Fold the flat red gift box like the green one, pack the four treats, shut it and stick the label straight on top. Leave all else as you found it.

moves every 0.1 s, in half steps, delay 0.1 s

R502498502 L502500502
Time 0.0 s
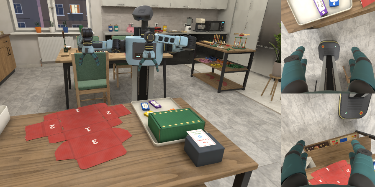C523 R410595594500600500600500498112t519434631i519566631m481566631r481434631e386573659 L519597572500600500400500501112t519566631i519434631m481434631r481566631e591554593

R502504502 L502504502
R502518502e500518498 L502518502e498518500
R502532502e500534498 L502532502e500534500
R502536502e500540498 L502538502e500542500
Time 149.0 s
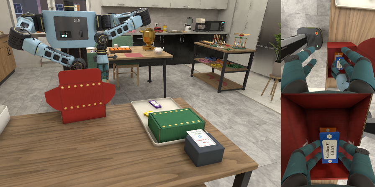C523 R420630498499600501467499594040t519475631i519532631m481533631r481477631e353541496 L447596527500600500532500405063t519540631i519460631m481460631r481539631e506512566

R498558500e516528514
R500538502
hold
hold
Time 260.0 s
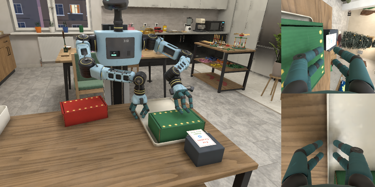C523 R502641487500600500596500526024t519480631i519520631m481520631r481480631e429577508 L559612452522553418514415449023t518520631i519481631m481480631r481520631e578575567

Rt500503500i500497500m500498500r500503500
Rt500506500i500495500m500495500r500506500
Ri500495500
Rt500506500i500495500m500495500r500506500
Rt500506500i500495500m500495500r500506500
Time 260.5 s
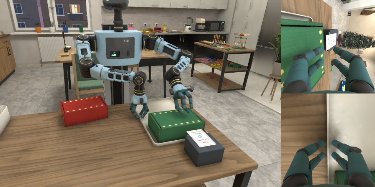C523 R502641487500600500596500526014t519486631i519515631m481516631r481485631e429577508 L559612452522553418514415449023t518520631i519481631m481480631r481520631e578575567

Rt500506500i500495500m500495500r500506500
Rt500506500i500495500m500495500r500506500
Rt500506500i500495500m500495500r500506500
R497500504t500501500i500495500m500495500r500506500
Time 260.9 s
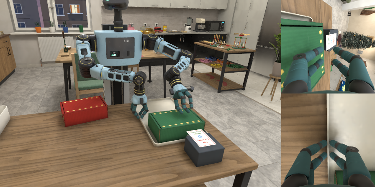C523 R502641487500600500596500526003t519491632i519511631m481511631r481491632e429577508 L559612452522553418514415449023t518520631i519481631m481480631r481520631e578575567

R496500518t500500499i500497500m500495500r500501499 L501500494
R489500537t500508496i500491496m500492496r500510495 L504504484
R485500552t500516492i500480489m500481490r500521488 L506506475
R482498558t500522488i500471481m500472482r500531480 L504504472
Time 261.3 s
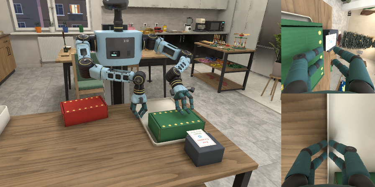C523 R501641491500600499596500526000t518493631i519509632m481508631r481492631e428578508 L559612450521553418514415449023t518520631i519481631m481480631r481520631e578575566

R482498560t500521488i500470480m500472481r500531479 L504504472
R482498560 L506504473
R482498560t500519489e482504498 L508506473
R484498558m500473482 L506506473
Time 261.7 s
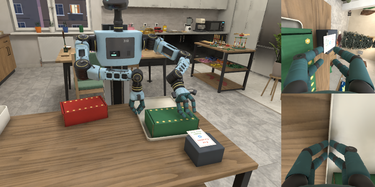C523 R498641501500600499597500526000t519495630i519509631m481507630r481493631e423580508 L561614444521553418514415449023t518520631i519481631m481480631r481520631e575575562

R487498547 L505504478
hold
hold
R497498504
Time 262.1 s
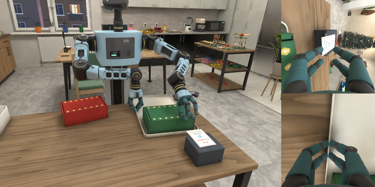C523 R497641508500600499597500526000t519496630i519509631m481507630r481493631e421581508 L562615441522553418514415449023t518520631i519481631m481480631r481520631e572575559

hold
hold
hold
hold
R500496502t500518490i500468479
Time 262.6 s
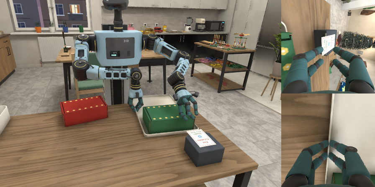C523 R497641508500600500597500526000t519496630i519509631m481507630r481493631e420581508 L562615441522553418514415449023t518520631i519481631m481480631r481520631e572575559

hold
hold
L502514484504500501500
L507528467506500501500
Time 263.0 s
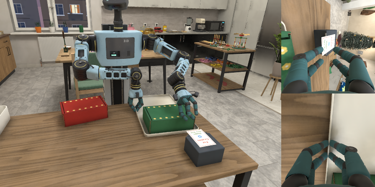C523 R497641508500600500597500526000t519495630i519509631m481507630r481493631e421581508 L562615441522553418514415449023t518520631i519481631m481480631r481520631e572575559

L508542461506500501500
L507544467
L506540475
L505532480
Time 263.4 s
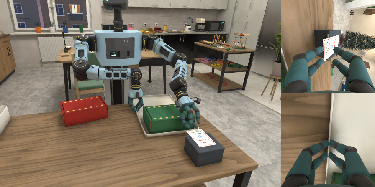C523 R497641508500600500597500526000t519495630i519509631m481507630r481493631e421581508 L564623433521556420514417446023t518520631i519481631m481480631r481520631e564577552

L505522478
L505514478
L504506484
Rt500517490i500468478
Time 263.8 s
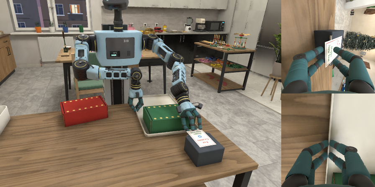C523 R497641508500600500597500526000t519495630i519509631m481507630r481493631e421581508 L565627429521556420514417446023t518520631i519481631m481480631r481520631e558577548

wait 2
L497498504
Lt500496500i500504500m500505500r500496500
hold
Lt500496500i500504500m500505500
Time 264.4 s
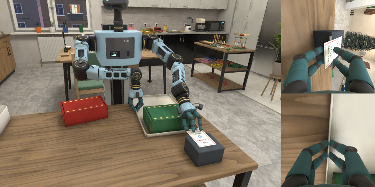C523 R497641508500600500597500526000t519495630i519509631m481507630r481493631e421581508 L565627429521556420514417446020t518519631i519482631m481482631r481519631e558577548

Lt500496500i500504500m500505500r500496500
Lt500496500i500504500m500505500r500496500
Lt500496500i500504500m500505500r500496500
Lt500496500i500504500m500505500r500496500
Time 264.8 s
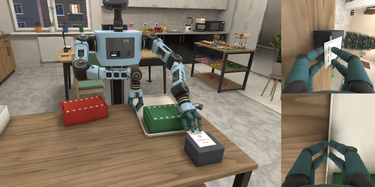C523 R497641508500600500597500526000t519495630i519509631m481507630r481493631e421581508 L565627429521556420514417446011t518514631i519487631m481488631r481514631e558577548

Lt500496500i500504500m500505500r500496500
Rt500517491r500531479 Lt500496500i500504500m500505500r500496500
Lt500496500i500504500m500505500r500496500
Lt500496500i500504500r500496500
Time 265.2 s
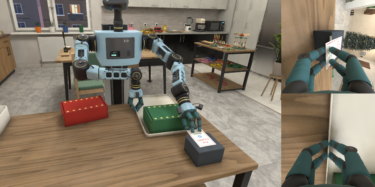C523 R497641508500600500597500526000t519495630i519509631m481507630r481493631e421581508 L565627429521556420514417446002t518509631i519491631m481493631r481510631e558577548

Lt501500500i500505500m500500499r500501500
Lt501496498i500506497m500508496r500494497
Lt500492495i500513493m500515492r500487493
L497494504t500487493i500517490m500520489r500481490
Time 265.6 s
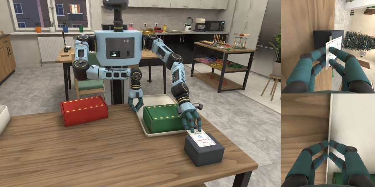C523 R497641508500600500597500526000t519495631i519509631m481507630r481493631e421581508 L565627429521556420514417446000t519509631i519493631m481493631r481510631e558577548

L497478510496500499500m500518490r500482491
L494458515490500499500t500488495i500514492
L492440529484500496500
L491428539482500496500m500516491
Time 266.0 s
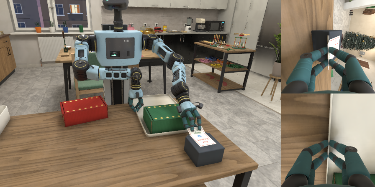C523 R497641508500600500597500526000t519495631i519509631m481507630r481493631e421581508 L565624429521554418514416448000t519507630i519495630m481497630r481508630e560577549

L487424547484500496500
L485420552
L481414562
L481410566
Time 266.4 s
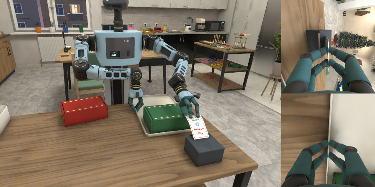C523 R497641508500600500597500526000t519495631i519509631m481507630r481493631e421581508 L562609438523546414511411456000t519506630i519495630m481497630r481508630e573575560

Rt500517491i500468477r500531478 L485434548
L492466525
hold
hold
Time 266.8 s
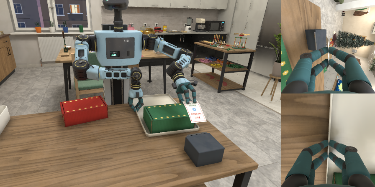C523 R497641508500600500597500526000t519495631i519509631m481507630r481493631e421581508 L561599445523545414511411456000t519506630i519495630m481497630r481508630e577572564

L498498502
R498496500
R502496484500500500500
R507496465500502500500 Li500515492m500515492r500482491
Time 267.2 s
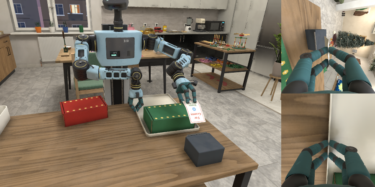C523 R497641508500600500597500526000t519495631i519509631m481507630r481493631e421581508 L561599445523546414511411456000t519506630i519495630m481497630r481508630e577572564

R511498449500504500500
R514498445
R514498445500504498500
R511496447500506498500i500469478m500471481r500529480
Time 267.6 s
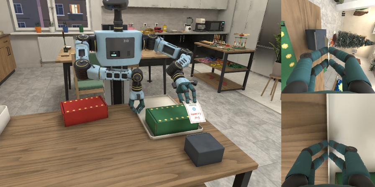C523 R499641500499600500597501525000t519494631i519508630m481508631r481494630e423580508 L561599445523546414512411456000t519506630i519495630m481496630r481508630e577572564

R511496447
R511496449498506500500
R507496465i500470479r500528482
hold
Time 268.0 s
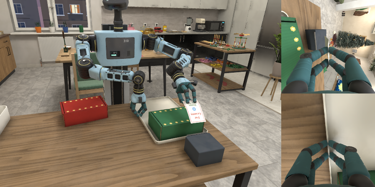C523 R501641491500600501597500523000t518493631i519507630m481509631r481495630e427578508 L561599445523546414511411456000t519506630i519495630m481496630r481508630e577572564

hold
hold
hold
Rt500510496i500484491m500483492r500515492
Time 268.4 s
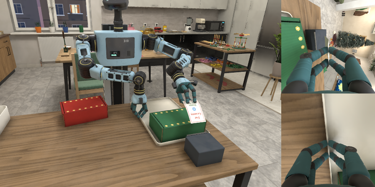C523 R502641488500600500597500522000t518493631i519507630m481509631r481496630e428578508 L561599445523546414512411456000t519506630i519495630m481496630r481508630e577572564

Rt500499500i500499500m500501500r500500499
Rt500498500i500502500m500502500r500498500
Rt500496500i500504500m500504500r500496500
Rt500492499i500508499m500507499r500491499
Rt500492499i500508500m500507499r500491500
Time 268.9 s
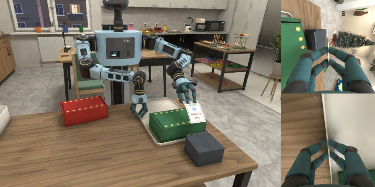C523 R502641488500600500598500522003t518490632i519509631m481512631r481493631e428578508 L561599445523546414512411456000t519506630i519495630m481496630r481508630e577572564

Rt500495499i500505500m500502499
Rt500499500m500499500
R496478501500498500500m500498500 L491498509
R494440501500496500500 L477498519
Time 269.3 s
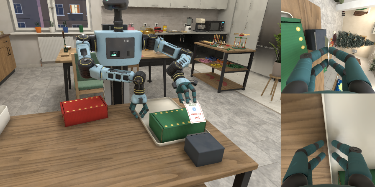C523 R502641488500600500598500521016t518483631i519516631m481516631r481484631e428578508 L561599445523546414512411456000t519506630i519495630m481496630r481508630e577572564

R482410498500482500500e480456481 L463498533
R464398495500464500500 L450498541500498500500
R449402493500446500500 L443498549
R437410489502432500500 L440498550
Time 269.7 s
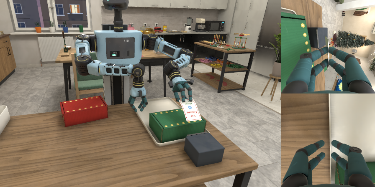C523 R499628488500600499595500531016t518484631i519516631m481516631r481484631e425572505 L556599450523546414512411456000t519506630i519495630m481496630r481508630e578573566

R431420488502424500500 L438498552i501514492m501515492r501482490
R427430488502422502500 L436500556
R427442490502422502500 L431500559
R427450488502420502500 L424500566500498500500
